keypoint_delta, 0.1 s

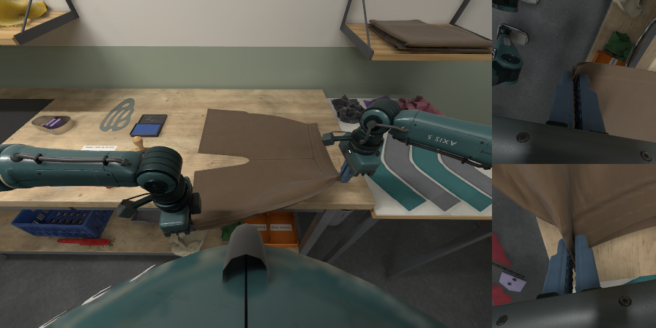R 284 462 355, 0 100 -1, -4 1 100, 5. L -140 459 207, -1 100 0, -12 0 99, 4. Base. Head 0 49. Camera 1183, 0 75 66, 100 0 0

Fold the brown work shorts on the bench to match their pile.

R500501500501499505501499496 L500500500500500496499500505 B449500500 E501500
